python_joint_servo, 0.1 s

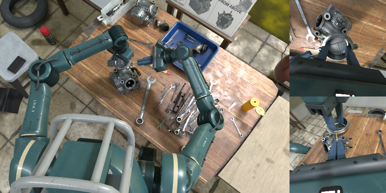R joints 60 30 -52 71 114 -74 111, 545 -55 166, -8 87 -48, 100 10 1, 1. L joints 91 11 -88 67 89 -93 29, 544 33 160, 0 2 -100, 45 89 2, 46. Torso joints 257. Base. Camera 76 -118 1098, 31 2 -95, 12 -99 2
right.servo_j([1.043, 0.518, -0.907, 1.241, 1.993, -1.298, 1.934])
right.gripper.move(0.001)
left.servo_j([1.584, 0.187, -1.536, 1.162, 1.556, -1.620, 0.507])
left.gripper.move(0.046)
torso.move(0.257)
base.move(0.000, 0.000, 0.000)

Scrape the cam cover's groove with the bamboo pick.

right.servo_j([1.042, 0.517, -0.898, 1.250, 1.984, -1.288, 1.950])
right.gripper.move(0.000)
left.servo_j([1.599, 0.194, -1.551, 1.181, 1.580, -1.611, 0.005])
left.gripper.move(0.050)
torso.move(0.254)
